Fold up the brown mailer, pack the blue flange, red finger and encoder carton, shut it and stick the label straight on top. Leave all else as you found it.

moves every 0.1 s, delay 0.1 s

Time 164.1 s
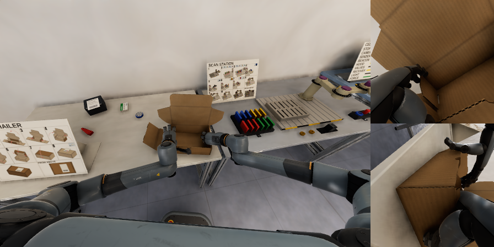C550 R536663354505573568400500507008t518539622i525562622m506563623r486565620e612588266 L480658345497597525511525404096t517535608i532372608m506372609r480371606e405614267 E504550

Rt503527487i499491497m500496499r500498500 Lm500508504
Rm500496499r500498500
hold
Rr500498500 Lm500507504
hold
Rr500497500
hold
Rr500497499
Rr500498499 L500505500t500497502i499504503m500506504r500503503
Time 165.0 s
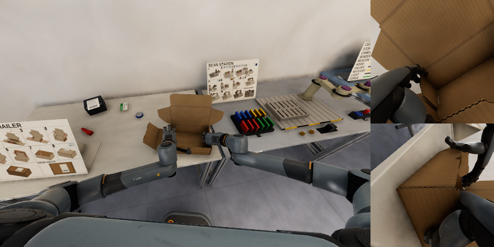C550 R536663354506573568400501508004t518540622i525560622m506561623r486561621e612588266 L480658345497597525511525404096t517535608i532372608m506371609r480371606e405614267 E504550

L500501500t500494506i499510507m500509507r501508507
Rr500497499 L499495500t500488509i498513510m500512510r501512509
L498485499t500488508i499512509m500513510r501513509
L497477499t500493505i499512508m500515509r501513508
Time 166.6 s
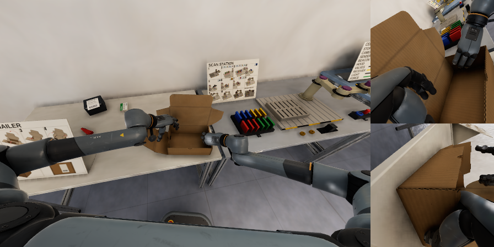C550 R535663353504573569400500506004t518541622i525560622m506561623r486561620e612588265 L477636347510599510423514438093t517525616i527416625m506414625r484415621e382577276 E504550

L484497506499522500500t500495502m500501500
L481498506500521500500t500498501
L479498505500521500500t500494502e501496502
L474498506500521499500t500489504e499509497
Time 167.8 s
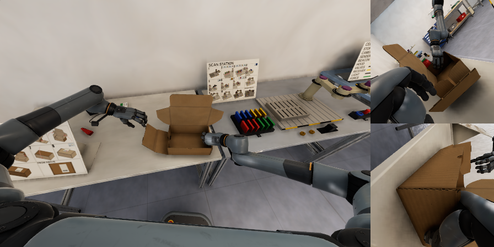C550 R535663353504573569400500506004t518541622i525560622m506561623r486561620e613588265 L431638359533594511406533505055t517490624i527420625m506417625r484415621e381571277 E504550

L494536501499500491500i500496500m500498500e515525510
L508531500499500491500e516523510
L517520500499500491500e513518507
L522508500500500492500e509516502
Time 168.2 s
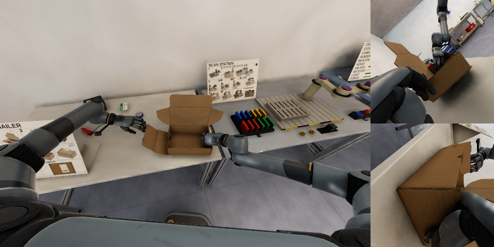C550 R535663353504573569400500506004t518541622i525560622m506561623r486561620e612588264 L430652359547588509412547505058t517491624i527416625m506416625r484415621e388582281 E504550

L527495500500500492500e505514496
L530489499499499491500
L532488499499499491500
L533489499500500492500e504513494
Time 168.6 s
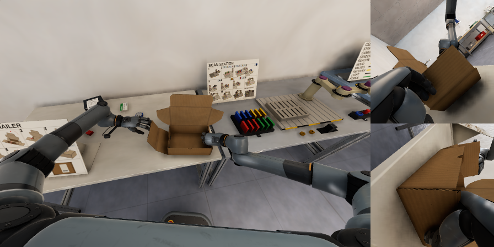C550 R535663353504573569400500506004t518541622i525560622m506561623r486561620e612588265 L442650358558581509419558504058t517491624i527416625m506416625r484415621e390588280 E504550

L534490499500500493500
L533490499499500494500
L533490500500500495500
L532492499500500497500e506510498
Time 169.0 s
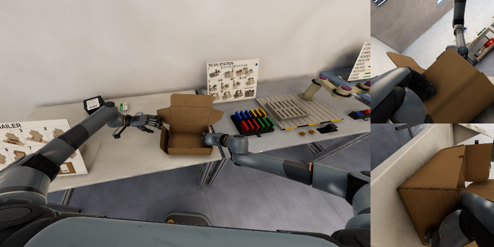C550 R535663353504572569400500506004t518541622i525561622m506561623r486561620e612589264 L459644358566574509425566504057t517491624i527417625m506416625r484415621e392594278 E504550

L531495499500500498500e507512498
L530499499500500500500
L528505499500500503500
L524511500500500508500i500498500
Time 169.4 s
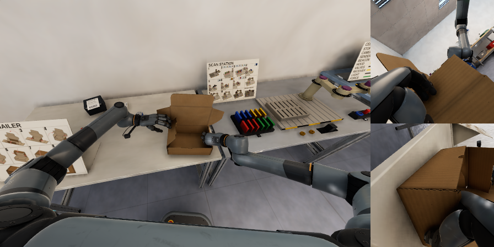C550 R535663353504572569400500506004t518541622i525561622m506561623r486561620e612589264 L471643357567574509426567504057t517491624i527417625m506416625r484415621e395597278 E504550

L520516500501500515500
L515518500501500520500
L508516500501500522500
L503512501501500519500e495480511
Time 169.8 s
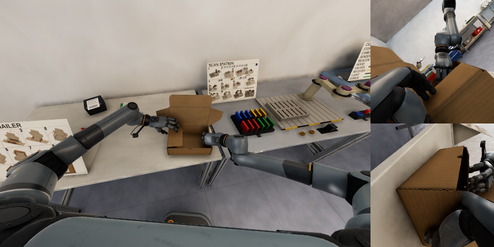C550 R535663353505572569400501507004t518540622i525560622m506561623r486562621e612588265 L478650357548587509412548505058t517490624i527415625m506416625r484415621e396594282 E504550

L501507501501500510500e497487507
Li500501500
hold
hold
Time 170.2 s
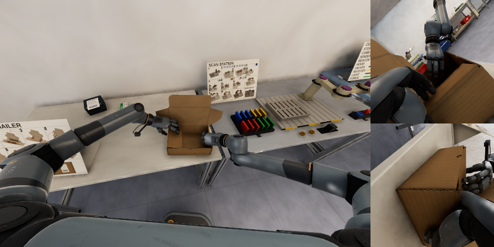C550 R535663353505572569400501507004t518541622i525560622m506561623r486562621e612588265 L477652357536593510407536505058t517490624i527415625m506416625r484415621e394589285 E504550

L501503499501499502500t500499500i500500499m500502500r500502500
L502505496502497504500t500496500i500499500m500505500r500505500
L502507493503496507500i500499500m500505500
L502509491504496509500t500496500m500499500r500505500
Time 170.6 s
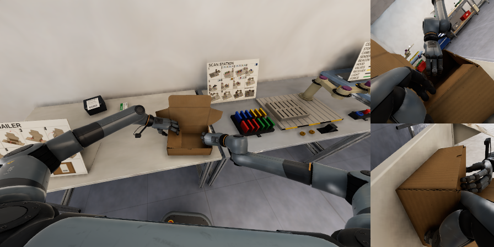C550 R535663353505572569400501507004t518541622i525560622m506561623r486562621e612588265 L478653355532594513405532503055t517488624i527414624m506418625r484419621e393588284 E504550

L501510493504496509500t500496500i500501500m500498500r500505500
L501510495505497509500r500505500
L500510498505498508500t500496500r500505500
L500510500505499508500r500504500
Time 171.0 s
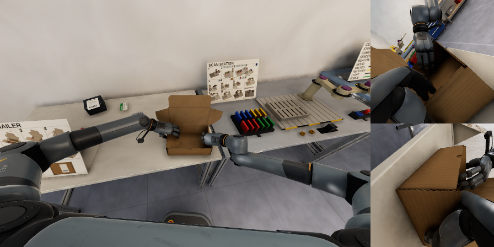C550 R535663353505572569400501507004t518541622i525560622m506562623r486562621e612588265 L477657353519596521402519500052t517484624i527414624m506417625r485425621e390584283 E504550

L499510500505499508500t500496500r500500501
L499510501504500508500t500496500r500499500
L499509501503500506500t500496500
L499507502503500503500t500496500
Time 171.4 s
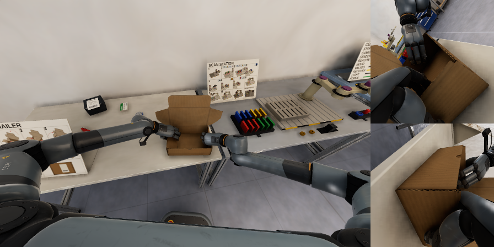C550 R535663353505572569400501507004t518541622i525560622m506562623r486562621e612588265 L476661353508596528400508500047t517480624i527415624m506417625r485425621e390583284 E504550

L498506501502499500500t500496500
L497504501501499497500t500496500
L497503501501500495500t500496500
L497502501500500493500t500496500r500500501
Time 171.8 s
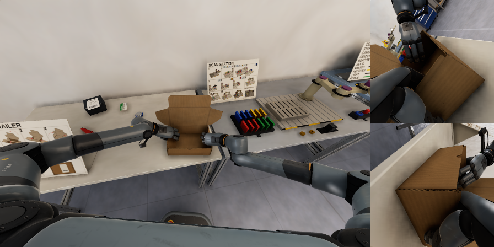C550 R535663353505572569400501507004t518541622i525560622m506562623r486562621e612588265 L475663353510595531401510499043t517475624i527415625m506417625r485424621e390584283 E504550

L497501502500500492500t499496500
L497501502500500492500e498501496
L497501501500500493500t500497500r500501499
L497501502500500493500t500496500
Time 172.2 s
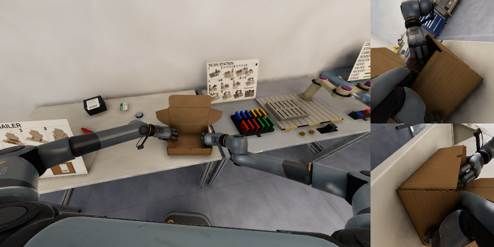C550 R535663353505572569400501507004t518541622i525560622m506562623r486562621e612589265 L474663353521593531402522500038t517471624i527415625m506417625r485422622e389585281 E504550

L498501501499500494500t500496500r500501499
L498500501499499496500t500496500r500501500
L499500502500499498500t501496498i500504500m500502499r500501500
Lt502484494i499511500m500506499r500503500
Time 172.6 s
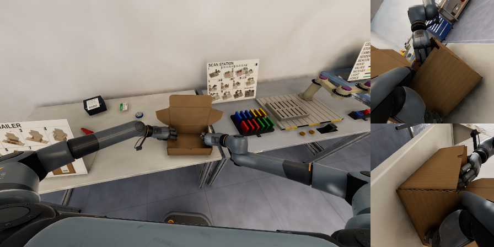C550 R535663353505572569400500506004t518541622i525560622m506562623r486562621e612589264 L474663353527591531404529499035t517467624i527415625m506416625r484419621e388588278 E504550

Lt503473488i499517498m500510498r500505499
L501500501t504471487i499518498m500510499r500506499
Lm500509498r500507499
Lt505473488i499514498
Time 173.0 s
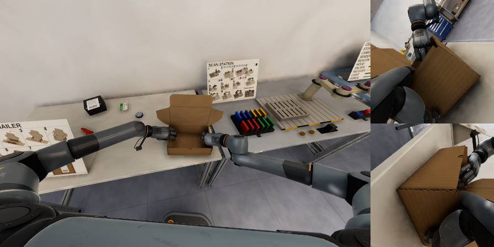C550 R535663353505572569400500506004t518541622i525560622m506561623r486562621e612589264 L473663353527591531404528499023t516462622i526423624m506422624r485422621e388588278 E504550

Lr500506499
Lt505473487
L501499500500501497500m500505499r500506499
L501498500500501496500
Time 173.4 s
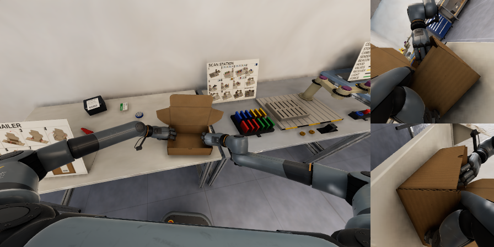C550 R535663353505572569400500506004t518541622i525560622m506561623r486562621e612589264 L473663353526592531404528499021t516462622i526425624m506424624r485424621e388587278 E504550

L501498500501501496500
L501498500501501495500
L501498500500501495500
L500498501500501495500
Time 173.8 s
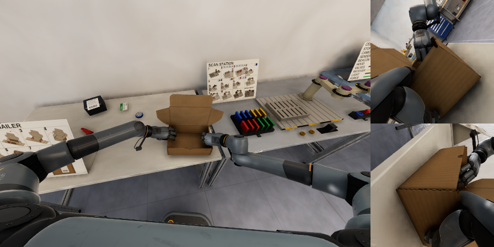C550 R535663353505572569400500506004t518541622i525560622m506561623r486562620e612589264 L473663353528591531405530499021t515462622i526425624m506424624r485424621e388588277 E504550

hold
hold
L500499500500501496500
L500499500500501495500t507472487
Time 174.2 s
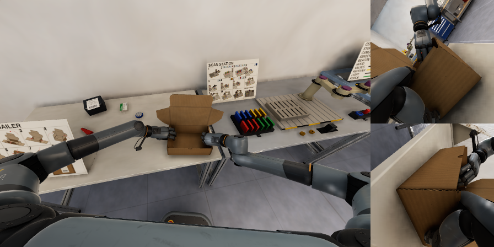C550 R535663353505572569400500506004t518541622i525560622m506561623r486562620e612589264 L473663353529591531405531499021t515463622i526425624m506424624r485424621e388589277 E504550

hold
L500498500501501494500
L500498500500501493500
L500499500500501493500
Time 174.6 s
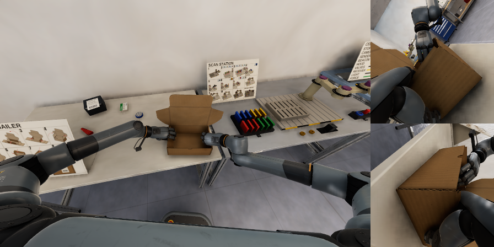C550 R535663353505572569400500506004t518541622i525560622m506561623r486562620e612589264 L473663353531590531406533499022t516463623i526425624m506424624r485424621e388590276 E504550

hold
hold
hold
Rt502513495i500495498m500497499r500498499 L501498500502501499500
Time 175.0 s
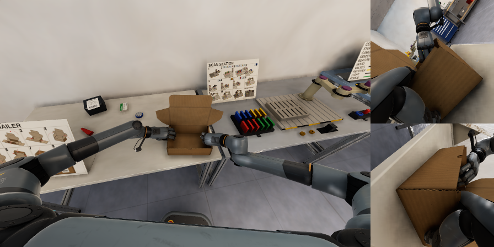C550 R535663353505572569400500506004t518541622i525560622m506561623r486562620e612589264 L473663353533589531406535498022t516464623i526426624m506425624r485424621e389591275 E504550

R502508501t499500500i500499500m500499500r500499500 L501499500505500502500t506470486i500509498r500505499
Rt500499500i500501500m500501500r500501500 L502499499506500505500
R503509501 L503500499507499507500t505470486i500511498m500506499r500505499e495484506
L503501500508499507500
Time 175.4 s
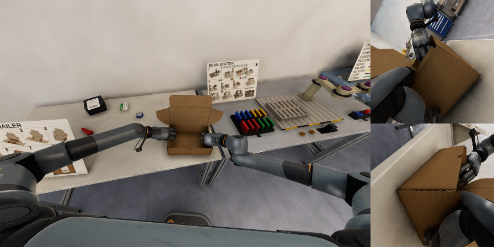C550 R535663353504572569400500506008t517538623i525561623m506562623r486562621e612589264 L473663354524590537404527499018t518461622i526427624m506426623r485425621e388587277 E504550

R503509501 L504501499508499507500t504472487i500511498m500506499r500505499
R503510501 L506501497510499508500e499514488
Rt501503499 L508501496511500508500t503477489i500508498r500505499e502531476
Rt501505498 L506502498513499509500t502482492i500506499m500502500e505537472
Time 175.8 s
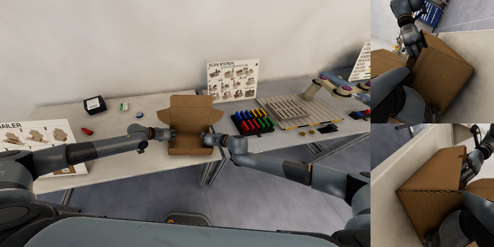C550 R535663353505572569400500506011t517535623i525562623m506563623r486563620e612589264 L474663353512587547401513500011t518457622i526430623m506429623r485429620e387585277 E504550

R502509500t501507498 L505503500514499508500t501484493i500504499m500501500r500503500e508536472
Rt502508498m500499500 L504505500514499506500t500488495i501503499r500502500e509534472
Rt501500500i501506502m500503502 L504506500514499505500t499491497i501502500m500499500e511532472
Rt501503499i500504501m500502501r500499500 L503509499513499504500t498492497i501502500m500499500
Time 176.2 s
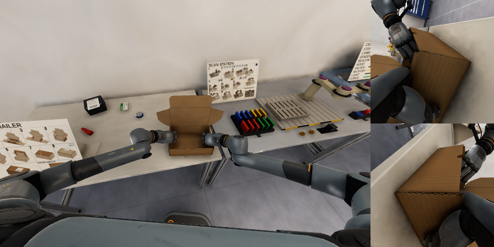C550 R536663354505572569400500507012t517534623i525562623m506562623r486563620e612589264 L474663354503579561400503500010t519457622i526430623m506430623r485431620e389597268 E504550

Rt501507498i500500501m500501500 L501510500511500503500i501500500r500499501
Rm500498499 L500511500508500502500t499489496m500499500
Rt501510497i500497499 Lt499490496
Rt502509498 Lr500499500
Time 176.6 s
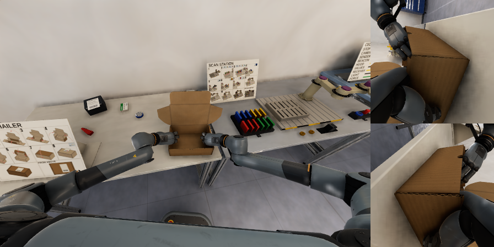C550 R536664354505572569400501507015t516533623i525565624m506564624r486562621e612590265 L475663354499573568400501499014t519459623i526430623m506428623r485431621e391604262 E504550

Rt502508498i500499500
Lt500489496
Lt500488495i500501500
Rt502513496i500496499m500497499r500499500 L499511500t501482492i500505499m500502499r500501500
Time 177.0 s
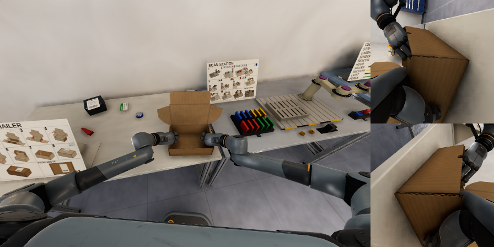C550 R536664354505572569400501507014t516534623i525564624m506564624r486562621e612590265 L475663354499574568400500498014t518459623i526429623m506428623r485430621e391604262 E504550

R501507501t504524491i499491497m500494498r500497499 L499509500t503472486i499511498m500506499r500502499
R501506501t505531486i499487495m500492497r500496499 L499507500t503471485i499511497
R501504500r500496499 L500505500t503470485i499510498m500505499r500504499
R500504500t505530486r500496499 L500504499t503470484m500503499r500503500
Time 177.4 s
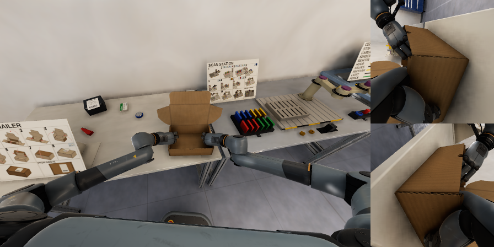C550 R536663354507572569400502508005t516537622i524557622m506559622r486560620e612589265 L474662354497574568400499497005t519456622i525436622m506434622r486432620e391604261 E504550

Rt505530486i500494498m500496499 Lt503471485
Lr500502500
Rr500496499 L501505500r500500501
L501506500r500499500
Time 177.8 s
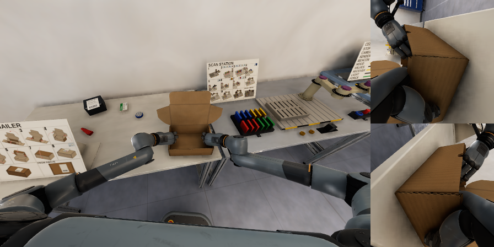C550 R536663353507572569400502508004t516537623i524557622m506559623r486559620e612589264 L474662354497573569400499497004t519456622i525436623m506434622r486434621e392605260 E504550

R499507501 L501507500r500498500
R499509501 L501509500r500498500
R500511500m500496498 L501511500r500501500
R500513500 L501513500r500503499
R500514500i499492497r500497499 L501514500
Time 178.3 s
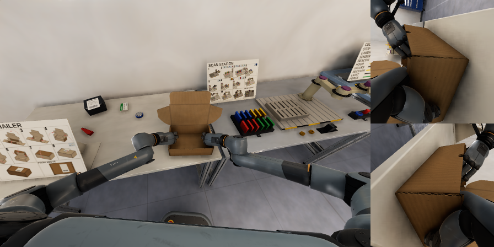C550 R536664354507572569400502509004t516537623i524557622m506558622r486559620e612590265 L474663354497573568400499497004t519456623i525436623m506434622r486433620e392605261 E504550

L500515500i499508498r500500501
R499514501 Lr500500501
Lr500499501
L500514500r500497500
hold
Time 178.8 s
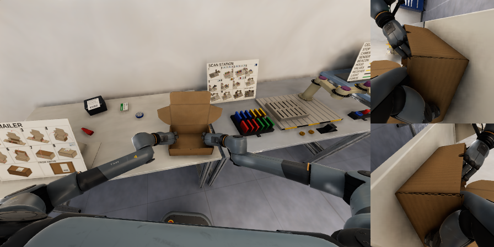C550 R536664354508572568400502509004t515537623i524557622m506558622r486559620e612589266 L474663355497574568400499497004t518456623i525436623m506435622r486434621e392605262 E504550

Rt503519493i500495498m500498499r500498499 Lt502482492i500504498m500501500r500499500
Rt501503499i500499500m500499500r500499500 Lt500497499i500501500m500501500r500502500
Rt500499500i500501500m500501500r500501500 Lt500501500i500499500m500499500r500502500
Ri500502500m500502500r500502500 Lt500500499i500498500m500498500r500499500
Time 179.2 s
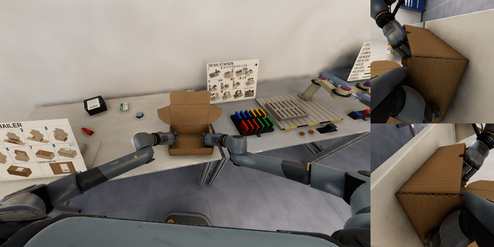C550 R536664354507573568400502508006t515535623i524556622m506558622r486559620e612589266 L475663354498573568400500497006t518458623i525436623m506435622r486432621e392605262 E504550

Rt501500499i500503500m500503500r500503500 Lt500499499i500497500m500497500
R502513501t501500499i500503500m500503500r500504500 Lt501498499
Lm500501500r500501500
Ri500502500 Lm500503500r500503500
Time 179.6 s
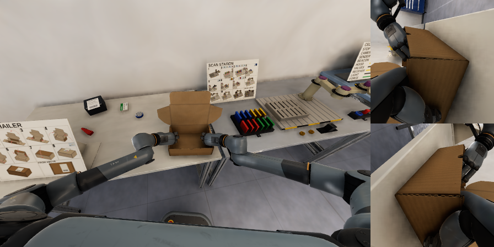C550 R535664354505573568400501507013t514532623i525561622m506562622r486563620e612589266 L475663354500573569400501499013t518462623i525433623m506432622r485432621e392605262 E504550

Rm500499500 Lt501496499m500504500
Rt501502500 Lr500502500
Ri500499500 Lt500495498m500503499
Lt500494498m500503499
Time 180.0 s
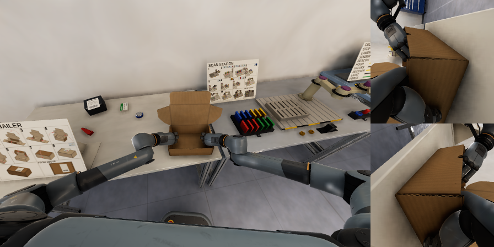C550 R535664354505573568400501507014t515531623i525562622m506562622r486564620e612589266 L475663354500573569400501499012t518462623i525433623m506435622r486435621e392605262 E504550

Rm500499500 Li500501500m500503499
Rt502502499 Lt501494498i500502500m500503499
Rt502503499i500499500m500498500 Lt501493498i500503500m500503499
Li500504500m500503499
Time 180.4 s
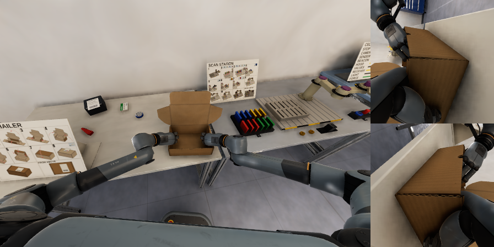C550 R535664354505573568400501507014t515532623i525562622m506561623r486564620e612589266 L475663354499573569400501499010t517462623i525434623m506436622r486435621e392605262 E504550

Lt501493498i500504500
Lt501492498
Rm500499499 Li500503499m500503499
Lt501491497i500502500m500499502r500503500
Rt501504499 L497510500t502481492i499508498m500501501
Rt500504499 L498508500t504471485i499515495m500505499
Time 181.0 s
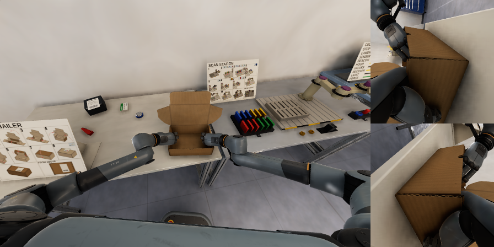C550 R535664354505573568400501507013t516532623i525561622m506561622r486564620e612589266 L475663354500573569400501499009t517462623i525436624m506437623r486435621e392605262 E504550

L499506500t504471485
L500504499t504471485i499513495m500505498r500502500
Rt501505499
L500504500
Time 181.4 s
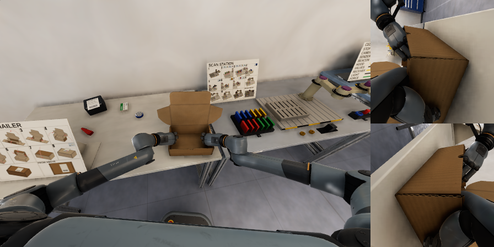C550 R535664353505573568400501507013t515532623i525561622m506561622r486564620e612589265 L475662353498573569400499498004t518459622i525439623m506438623r486438621e392605261 E504550

Lr500505498
Rt501506499 L500505500
L500506500
Rt501506498 L500508500r500503499
L500511500
Rt501506498 L500513500
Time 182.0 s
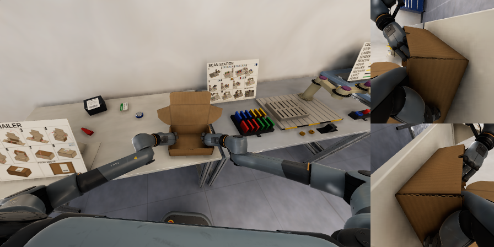C550 R535664354505573568400501507012t515532623i525561622m506561622r486564620e612589266 L475663354498572569400500498004t518460622i525440623m506439623r486439621e392606261 E504550

Rt501507498 L499514500
L499514500r500504499
hold
Rt502507498
Rt502508498
Ri500499499
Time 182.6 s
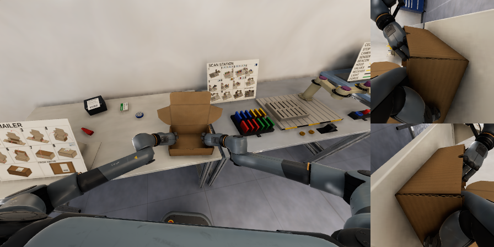C550 R536664354506573568400501507012t515533622i525561622m506561622r486564620e612589266 L475663354498573569400500498004t517460623i525440623m506439623r486439621e392605262 E504550

Rt502508497 Lt502482492i499508497m500503499r500502499
Lt500497499i500501500m500501500r500501500
Lt500501500i500499500m500499500r500499500
Rt501509498 Li500498500m500498500r500498500
Lt500500499i500497500m500497500r500497500
Lt500501499i500497500m500497500r500497500
